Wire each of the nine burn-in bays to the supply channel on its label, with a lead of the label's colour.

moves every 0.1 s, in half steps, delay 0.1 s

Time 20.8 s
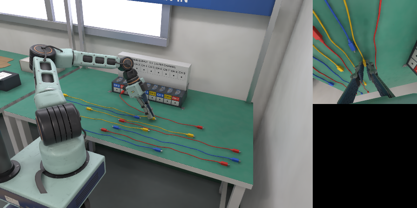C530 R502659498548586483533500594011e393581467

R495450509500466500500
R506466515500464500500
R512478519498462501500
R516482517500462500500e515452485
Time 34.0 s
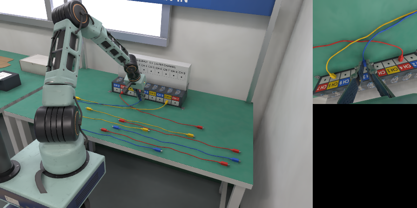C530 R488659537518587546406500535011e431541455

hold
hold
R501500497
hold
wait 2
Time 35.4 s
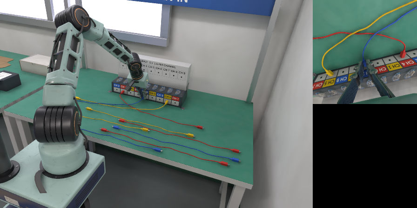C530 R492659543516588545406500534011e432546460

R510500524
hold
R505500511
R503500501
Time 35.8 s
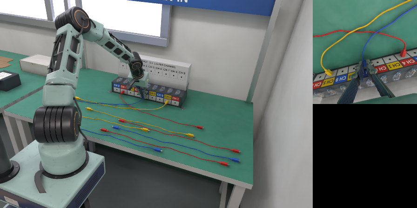C530 R492659544516588545406500534011e431547460

R501500497
R500498496
hold
hold
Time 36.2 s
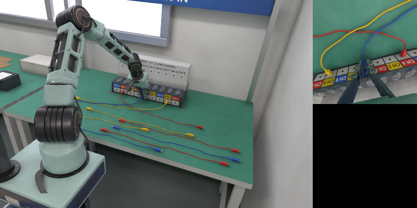C530 R492660543517587546406500534011e432545459

R501498497500500500515
hold
hold
hold
hold
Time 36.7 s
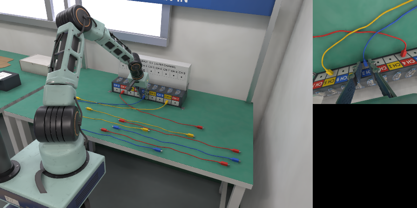C530 R492659543517587546406500534026e432545459

hold
R498494496
R497482493500496500500
R489470485500490500500
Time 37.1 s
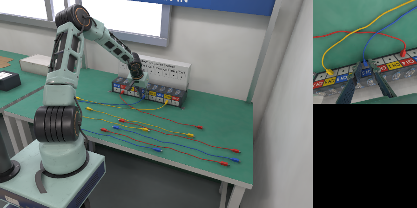C530 R491658542517587547406500533026e432544458

R477462477500480500500
R462464473500472500500e505460461
R453474472500466500500
R445484474500464500500
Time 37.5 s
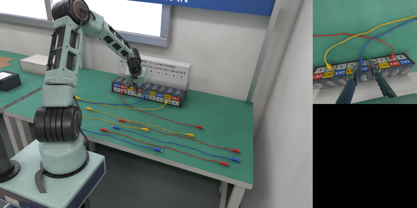C530 R484650537507587549401500514026e434535449

R446486475500462500500
R441486475500460500500
R444488476498462501500
R444492476498464501500
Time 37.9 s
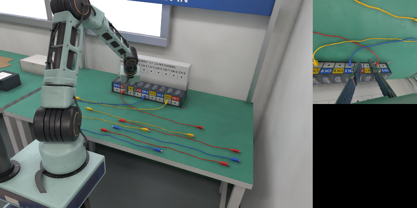C530 R471647532493587549401500486026e437530442

R441498475500462500500
R443502474500462500500
R444506476500462500500
R441508475498462501500
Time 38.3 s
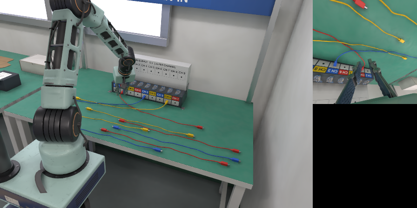C530 R459648526480587546409501458026e438528439

R443510474498462501500e496502502
R441510475500462500500
R442510477500462500500
R444508476500462500500
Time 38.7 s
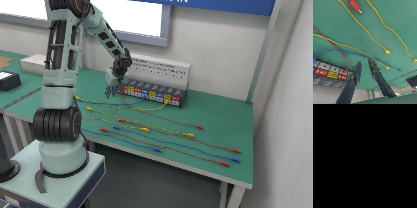C530 R446650521468587538425501434026e437528439

R444510476498462501500
R442510477498462501500
R440510478500462500500
R444508476500464500500
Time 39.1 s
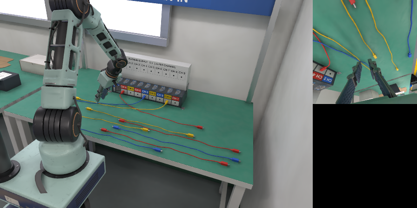C530 R434652516459587527447501415026e437528440

R447508479500466500500
R459506485500472500500
R472504490500482500500
R486502493500490500500
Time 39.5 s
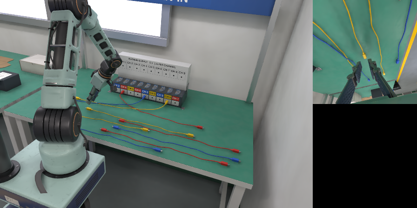C530 R425653512454587518465501406026e435529441

R492502497
hold
hold
hold
R501506502
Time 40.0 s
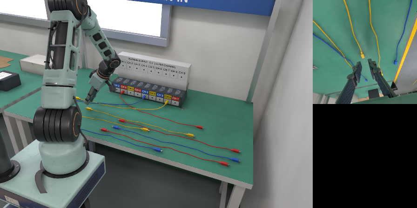C530 R423653512454587517467501406026e435529442

R501516502
R500528504e498516520
R500534504501502502500e498520525
R500534504e501518523
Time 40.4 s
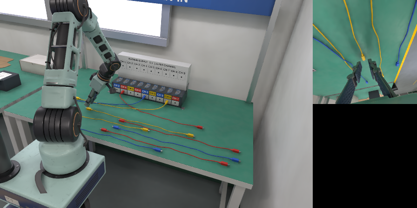C530 R423659513453587517466500406026e435532445

R501530502
R501524502
R500518500
hold
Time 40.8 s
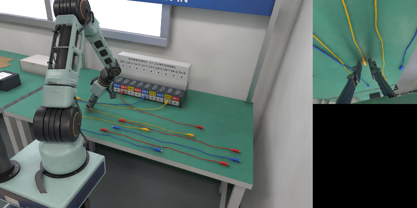C530 R423664513453586517466500406026e436535449

R500502500
hold
R500500500500500500474
hold
hold
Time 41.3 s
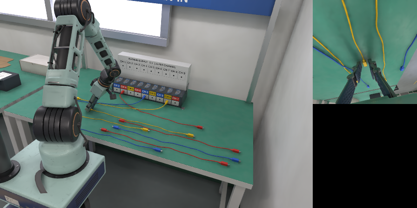C530 R423664513453587518466500406024e436535449

hold
hold
hold
hold
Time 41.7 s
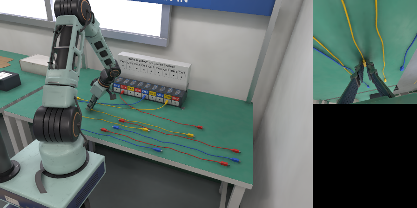C530 R423664513453587518466500406011e436535449

hold
R502488499500504500500
R506474498500510500500
R513456494500518500500
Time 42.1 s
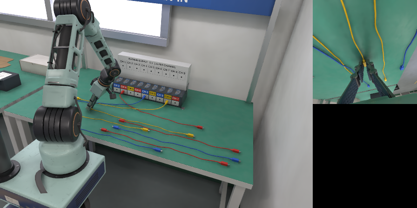C530 R424662513454587519462501407011e436533447

R520444496498526501500
R527450506498532501500
R535464515500538500500
R537476521500538500500
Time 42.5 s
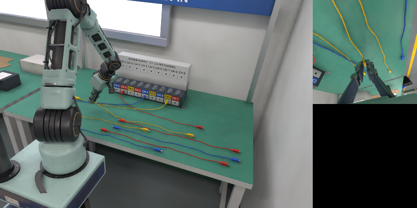C530 R430652514459587529442500419011e435527437

R541480524500538500500
R542482526500538500500
R539482525500538500500
R537486525500538500500
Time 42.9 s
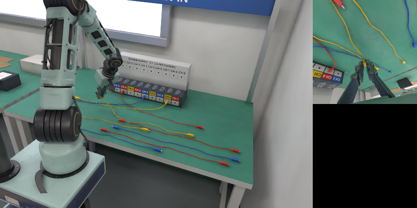C530 R439647519469587539421500439011e435525434

R540492526500538500500
R540498526502538499500e486502504
R540504526502538499500
R537510525500538500500
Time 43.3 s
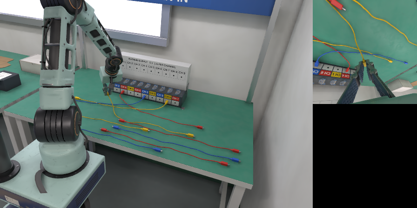C530 R447647525482586547407500464011e433525435

R540514526500538500500
R540514526500538500500
R538514527500538500500
R536514528500538500500
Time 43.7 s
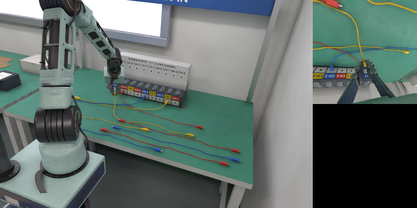C530 R456650531495587550400500492011e430528439

R538516527500538500500
R535518531502538499500
R533522536500536500500
R527528538499530498500
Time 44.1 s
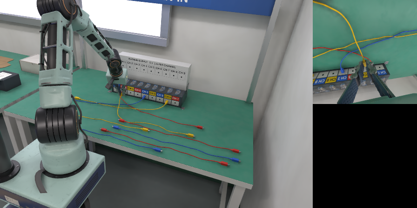C530 R464654537509587549402499520011e424534447

R521530539499524498500
R514524533500518500500e468544536
R510516524500514500500
R505508511
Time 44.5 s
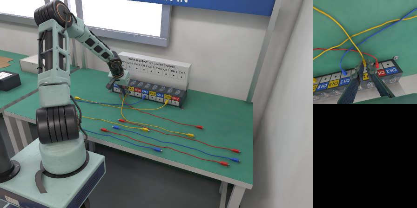C530 R467659544517587546406500534011e416544455

R502504504502502499500
hold
hold
hold
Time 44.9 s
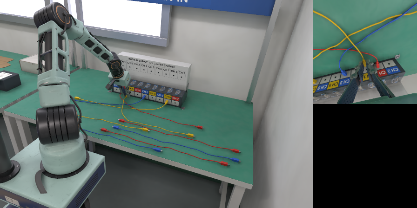C530 R467660545518587547406500535011e416544455

R507498510
R510498522498502501500
R510500524
R507500521
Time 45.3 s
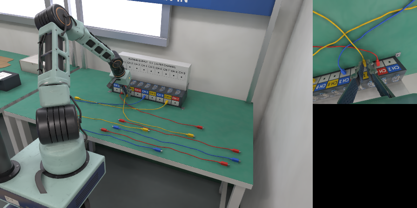C530 R469659548518587546407500536011e415547458

R509498520
R508500523
R509500526
R510498528
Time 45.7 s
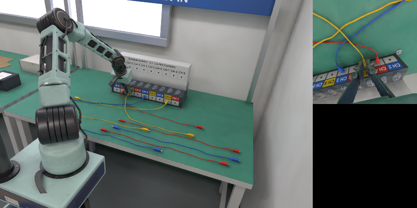C530 R470659552517588545407500536011e416550460

R508498523
R507498521
R505498511
R501498502
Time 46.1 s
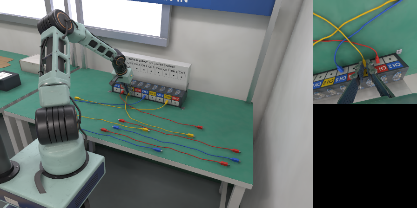C530 R470659552517588544406500535011e416550460

R499498498
R499498498
R499498498
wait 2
R499498498500500500515
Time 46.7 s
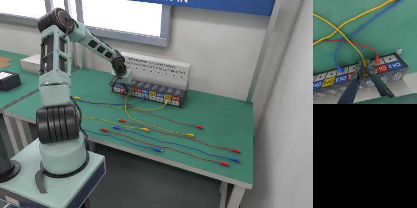C530 R470660552518587546407500536011e416549460

hold
hold
hold
hold
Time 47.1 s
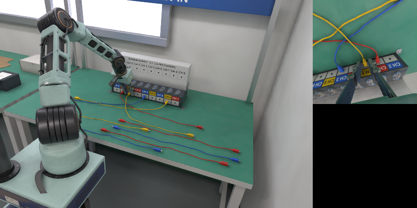C530 R470659552518587546407500536026e416549459

hold
R498494496500498500500
R499482492500496500500
R498470481500490500500e508470477
R497462468500480500500e524454466
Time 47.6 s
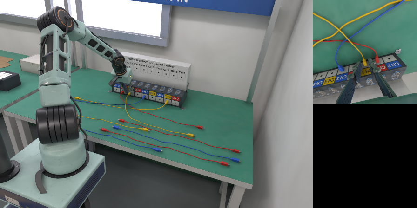C530 R470657550517587546406500533026e417545457

R499464457500472500500e545444457
R503474451500466500500e557446456
R502482449500462500500e561456459
R502486449500462500500e555464461
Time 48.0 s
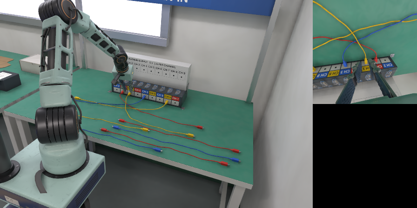C530 R470650541506587549401500512026e428534447

R503486446500462500500e548470464
R503488446500460500500e541476469
R502492449500462500500
R502498449498462501500
